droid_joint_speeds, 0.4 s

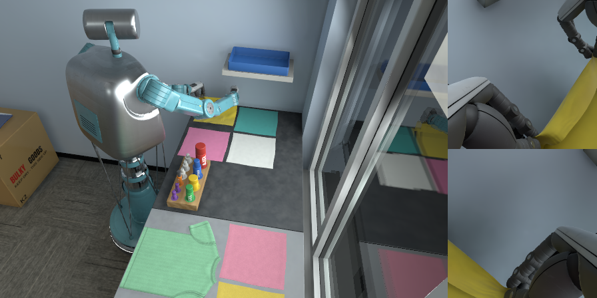R joints 52 7 -30 34 92 -20 -72, 709 -115 109, 46 27 -85, 73 43 53, 0, tips 15 30 124, 21 44 123, 6 42 123. L joints 37 10 -57 77 -34 -53 76, 604 48 109, 54 0 -84, -84 0 -54, 0, tips 16 -32 123, 21 -44 123, 4 -43 124. Torso joints 358. Base. Camera -591 -1135 1193, 56 47 -68, 66 -75 2

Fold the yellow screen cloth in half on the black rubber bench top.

[-0.05, 0.28, -0.47, 0.41, -0.65, 0.01, 1.17, 1.00, 0.000, 0.000, 0.000, 0.000, 0.000, 0.000, 0.000, 0.000, 0.000, 0.00, -0.05, 0.00, 0.06, 0.25, -0.15, -0.20, 1.00, 0.000, 0.000, 0.000, 0.000, 0.000, 0.000, 0.000, 0.000, 0.000, 0.001, 0.000, 0.000, 0.000]
